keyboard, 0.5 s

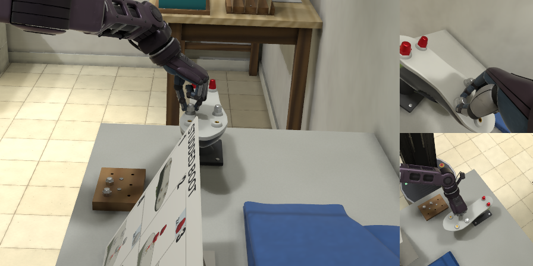R 4 532 1255, 1 100 0, 100 -1 0, 4, tips 12 27 105, 15 50 106, 6 38 58, -8 34 53, -18 34 48. Base. Camera 1499, 2 43 90, 100 -4 0

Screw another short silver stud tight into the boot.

> z3 thumb -14 -8 3 index 9 7 3
